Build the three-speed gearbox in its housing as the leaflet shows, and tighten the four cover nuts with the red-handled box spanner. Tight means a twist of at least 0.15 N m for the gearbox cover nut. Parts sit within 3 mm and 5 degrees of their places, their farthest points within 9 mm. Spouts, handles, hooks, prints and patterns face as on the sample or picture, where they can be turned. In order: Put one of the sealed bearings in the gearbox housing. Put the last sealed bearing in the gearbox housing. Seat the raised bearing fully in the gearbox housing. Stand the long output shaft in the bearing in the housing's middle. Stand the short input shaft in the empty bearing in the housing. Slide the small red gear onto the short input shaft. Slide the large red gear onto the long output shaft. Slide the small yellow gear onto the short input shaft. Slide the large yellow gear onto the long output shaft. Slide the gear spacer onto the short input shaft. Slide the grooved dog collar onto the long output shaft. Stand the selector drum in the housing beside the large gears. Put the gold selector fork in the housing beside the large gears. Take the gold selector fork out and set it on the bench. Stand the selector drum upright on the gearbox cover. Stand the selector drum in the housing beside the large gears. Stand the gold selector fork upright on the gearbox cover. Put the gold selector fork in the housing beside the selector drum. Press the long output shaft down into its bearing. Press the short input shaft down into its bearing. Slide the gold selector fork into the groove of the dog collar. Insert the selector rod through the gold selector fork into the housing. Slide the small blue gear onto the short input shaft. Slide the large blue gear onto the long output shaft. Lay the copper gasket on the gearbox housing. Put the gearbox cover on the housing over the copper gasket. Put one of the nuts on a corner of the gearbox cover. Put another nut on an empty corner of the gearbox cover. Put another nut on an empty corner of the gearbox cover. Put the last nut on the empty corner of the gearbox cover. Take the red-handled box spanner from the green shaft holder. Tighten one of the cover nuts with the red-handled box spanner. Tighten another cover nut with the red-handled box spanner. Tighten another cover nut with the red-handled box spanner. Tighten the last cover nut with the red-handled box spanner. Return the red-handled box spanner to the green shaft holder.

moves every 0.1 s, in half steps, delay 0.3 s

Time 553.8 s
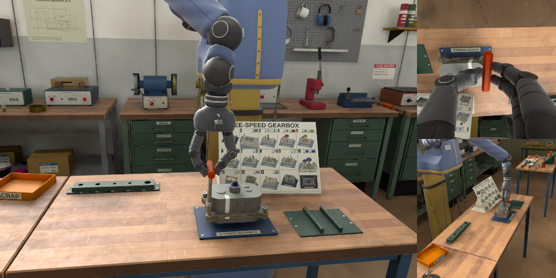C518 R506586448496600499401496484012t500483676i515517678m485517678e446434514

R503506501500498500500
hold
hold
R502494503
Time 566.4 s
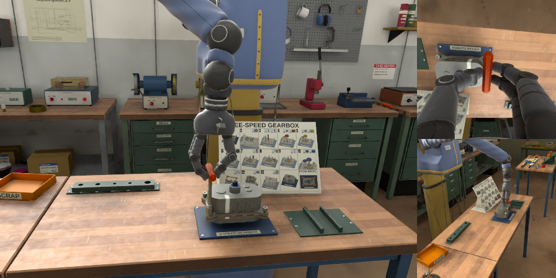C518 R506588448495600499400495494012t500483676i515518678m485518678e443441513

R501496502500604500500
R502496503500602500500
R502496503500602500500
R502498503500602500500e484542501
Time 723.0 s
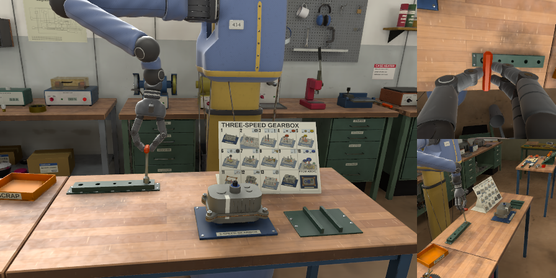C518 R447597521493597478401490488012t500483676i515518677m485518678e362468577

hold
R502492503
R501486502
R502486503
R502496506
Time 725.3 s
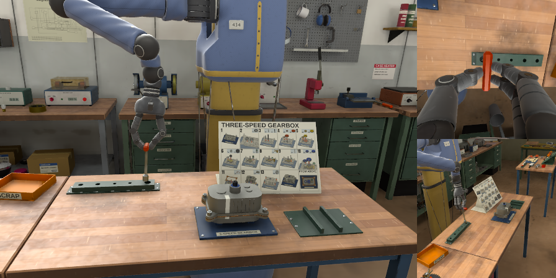C518 R446595522493597478401490488012t500483676i515518677m485518678e361467579

R499506503
R503508508
R501496502
hold
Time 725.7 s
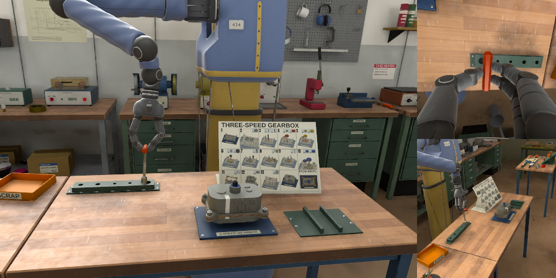C518 R445597520493597478401490488012t500483676i515518677m485518678e361468578

R502498499
hold
hold
hold
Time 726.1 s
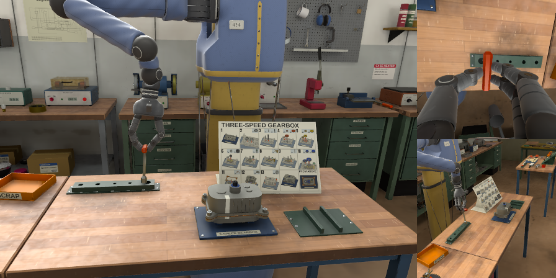C518 R445596520493597478401490488012t500483676i515518677m485518678e361468579

R502490503
R502484503
R504488507500500493500
R505494508501500487500
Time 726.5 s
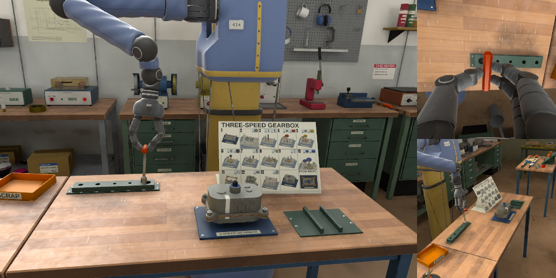C518 R445596520493597478401490488012t500483676i515518677m485518678e361468578

R504498509501498490500
R503498505
hold
R504498500
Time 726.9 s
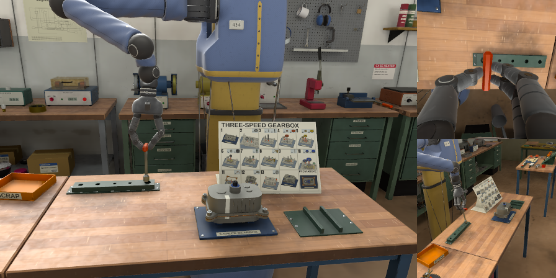C518 R446595521498598479401495488012t500483676i515518677m485518678e359468583

R504498502
hold
hold
hold
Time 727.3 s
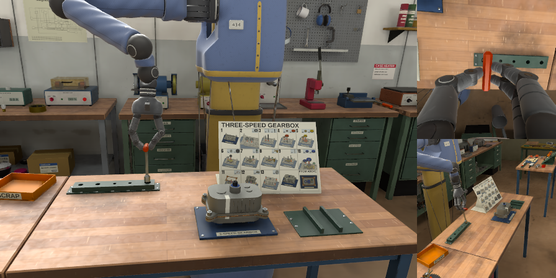C518 R446595521499598478401496487012t500483676i515518677m485518678e358468584

R502498503
R500500504
hold
R501498502
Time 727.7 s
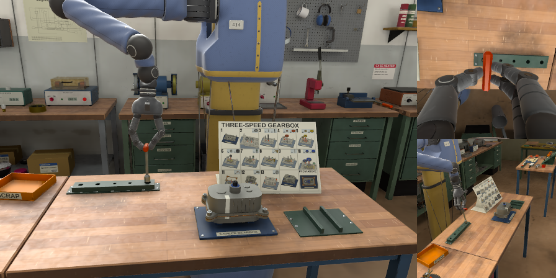C518 R446595521499598478401496487012t500483676i515518677m485518678e358468585

hold
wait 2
R504500502500502500500
R504504502
R502508503
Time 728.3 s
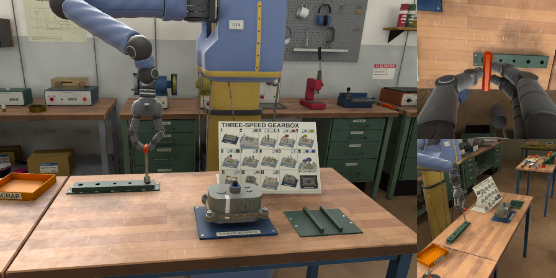C518 R446596521499598478401496487012t500483676i515518677m485518678e358468585

R500508504
R502506506
R502502511
R502502511500500500500
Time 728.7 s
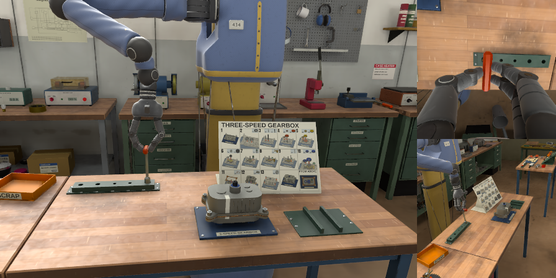C518 R446598521499598479401496488012t500483676i515518677m485518678e358469584

R503500501504500500500
R503498493510500501500
R503496491511500502500
R505496490511500502500
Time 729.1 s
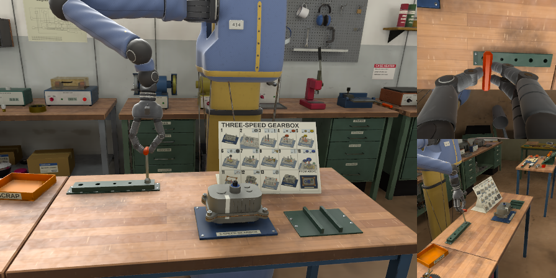C518 R446599523499598479401497488012t500483676i515518677m485518678e358470585

R505496490511500502500
R503496491511500502500
R503498491511500502500
R503498491511500502500e514492474
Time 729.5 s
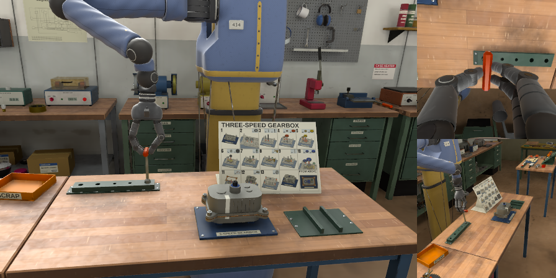C518 R446600520498599486401497488012t500483676i515518677m485518678e360469580

R503500491508500502500e514492474
R503500491508500502500
R503500493508500502500
R502502496
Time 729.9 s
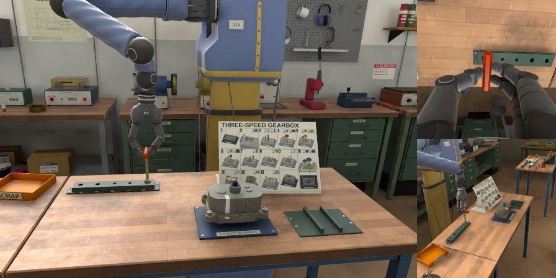C518 R446600518497600494401497487012t500483676i515518677m485518678e364468573

R501508502
R502508503
R502496503
hold
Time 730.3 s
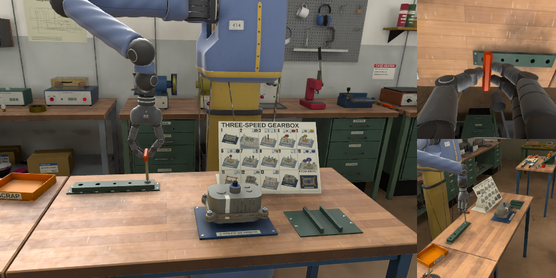C518 R447601516497600498401497487012t500483676i515518677m485518678e366467569

hold
R501496502
hold
hold
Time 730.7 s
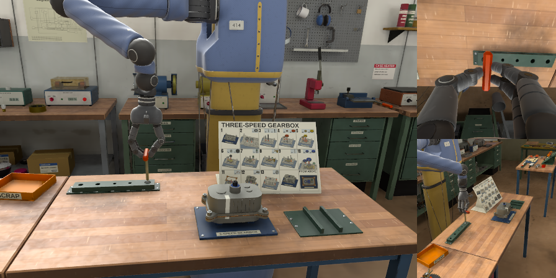C518 R447601516497600498401496487012t500483676i515517677m485518678e367468569

hold
R502498503
R502500503
R502504503
R502508503
R501496502
hold
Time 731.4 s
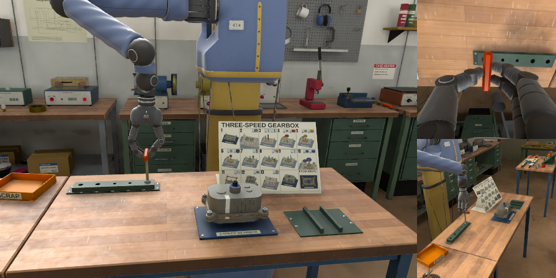C518 R447601516497600498401497487012t500483676i515517677m485518678e366468569

hold
R502496503
hold
hold
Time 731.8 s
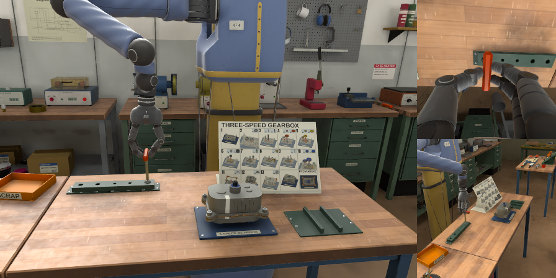C518 R447601516497600498401496487012t500483676i515517677m485518678e366468569

Rt500518492i500485494m500484494
R502496503498500501500t500506498i500495498m500494498
Rt500499500i500501500m500501500
Rt500498500i500502500m500502500
Rt500497500i500503500m500503500
Rt500496500i500504500m500504500
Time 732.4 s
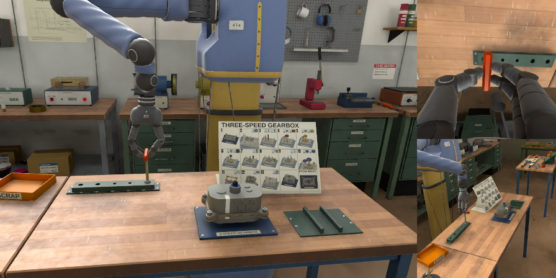C518 R447601516497600497401496487013t500483676i515518677m485518678e366468569

Rt500487500i500512500m500512500
Rt500486500
Rt500490500i500509500m500509500
hold
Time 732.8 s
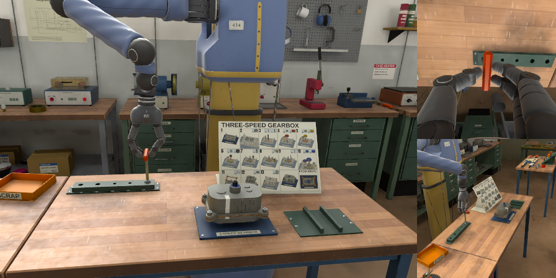C518 R447601516496600497401496487020t500479677i515521678m485521678e366468569

hold
hold
hold
hold
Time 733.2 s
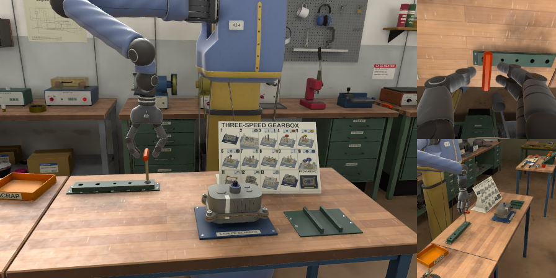C518 R447601516496600497401496487044t500466677i515532678m485532678e366468569

hold
hold
hold
R502486503
